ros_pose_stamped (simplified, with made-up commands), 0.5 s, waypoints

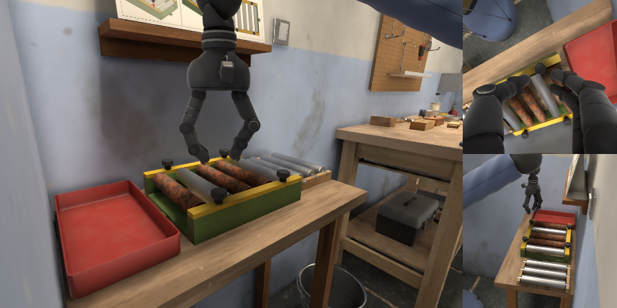R 648 109 177, -1 -1 -100, 76 65 -1, 38, tips 0 -31 176, 15 29 178, -15 29 178. Base. Camera 391 475 298, 51 -82 -27, -84 -53 2
pose: {position: {x: 0.6480, y: 0.1086, z: 0.1770}, orientation: {x: -0.417, y: -0.909, z: 0.004, w: 0.001}}
gripper: {position: 0.0378}
thumb: {thumb_x: 0.0000, thumb_y: -0.0309, thumb_z: 0.1764}
index: {index_x: 0.0152, index_y: 0.0294, index_z: 0.1778}
middle: {middle_x: -0.0152, middle_y: 0.0294, middle_z: 0.1778}
base: {forward: 0.0000, left: 0.0000, turn_left: 0.000}

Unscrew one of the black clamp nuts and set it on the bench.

pose: {position: {x: 0.6469, y: 0.1099, z: 0.1068}, orientation: {x: -0.503, y: -0.864, z: 0.001, w: 0.002}}
gripper: {position: 0.0382}
thumb: {thumb_x: 0.0000, thumb_y: -0.0310, thumb_z: 0.1762}
index: {index_x: 0.0152, index_y: 0.0298, index_z: 0.1779}
middle: {middle_x: -0.0152, middle_y: 0.0298, middle_z: 0.1779}
base: {forward: 0.0000, left: 0.0002, turn_left: 0.000}
